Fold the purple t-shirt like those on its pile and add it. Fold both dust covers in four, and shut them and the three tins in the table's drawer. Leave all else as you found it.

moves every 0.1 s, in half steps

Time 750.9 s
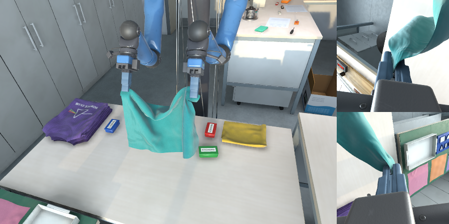C539 R442622432484582445478443421002e463630519 L506622412486582445523557579007e548623498

B481457469
R504498501500500500500 B483460471
B484464473
B486469476
B488473480
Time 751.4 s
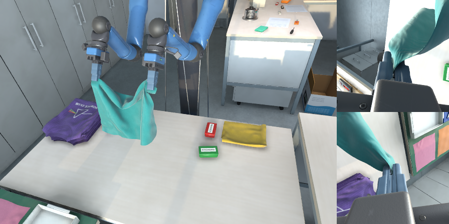C539 R407622457478582447469443424002e438630541 L469621430480582447531557576007e520623510

B491478484
B494484488
B496490493
hold
hold
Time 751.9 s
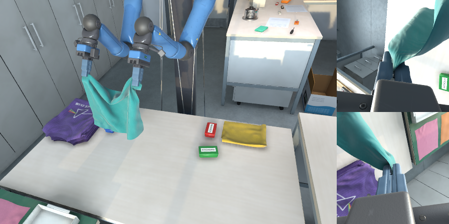C539 R395622467476582448466443425002e429630550 L456621437478582447534557575007e510623516

hold
hold
hold
hold
hold
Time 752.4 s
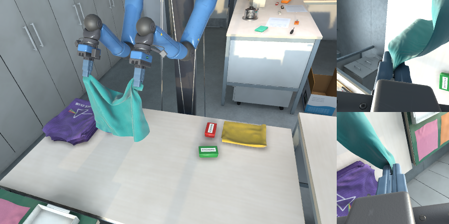C539 R396622466476582449466443425002e430630549 L457622436478582448534557575007e510623516

hold
hold
hold
hold
hold
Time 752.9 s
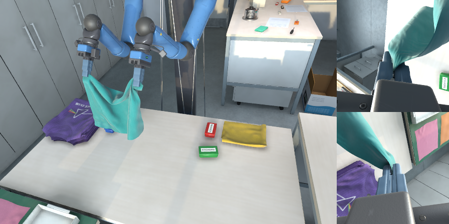C539 R396622466476582449466443425002e430630549 L457622436478582448534557575007e510623516

R501502497 L506502498
R502506493498500501500 L514506493498500501500
R504510488496498501500 L521510488496498501500
R508512487 L524512485
R510512486496498501500 L528512484499498503500
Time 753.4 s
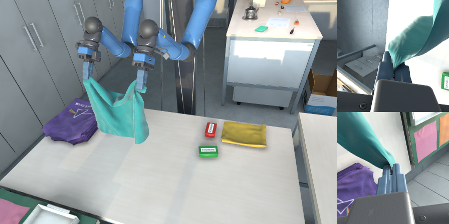C539 R396624464476581447467442425002e431631550 L461624434478581446533558574007e513625516

R509512482496498501500 L529514481497498503500
R509514482496498501500 L529516481496498501500
R509514482496498501500 L534516482496498501500
R509516482494498502500 L536516481496498501500
R508516480494498502500 L535516479496498501500
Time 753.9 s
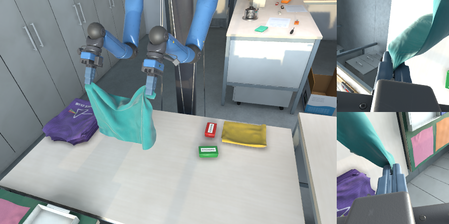C539 R399628459476579444470439427002e433632551 L470628429477579443530561573007e519628516

R510516480496496501500 L535516479496498501500
R510516480496496499500 L535518479496498501500
R509516482496498499500 L533516480496498501500
R509514482496498501500 L533516480496498501500
R507514483496498501500 L531516480497498503500
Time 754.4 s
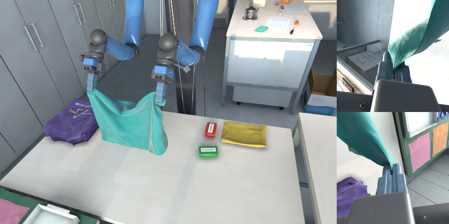C539 R401633453477577440472436428002e434633552 L479633423477577440528564572007e525631517

R507514485494498502500 L531514480497498503500
R507512485 L528512484496498501500
R506510487496498501500 L525512487496498501500
R507508489 L521510488
R505508490 L518508491498498501500
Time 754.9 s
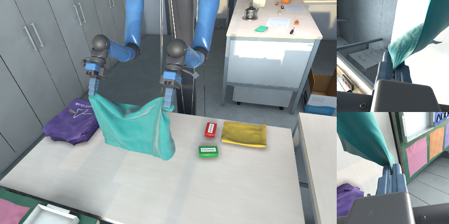C539 R403637449477575438474433430002e435633552 L487637418477575438526566570007e529633518

R502504495498500501500 L509504495
R500500500
hold
hold
hold
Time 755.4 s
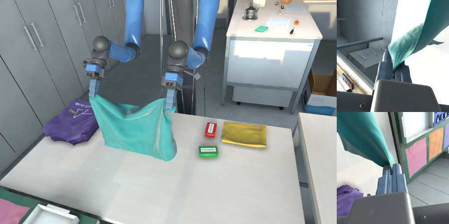C539 R403637448477574437474433430002e435633552 L488638417477574437525567570007e530633518

hold
hold
hold
hold
hold
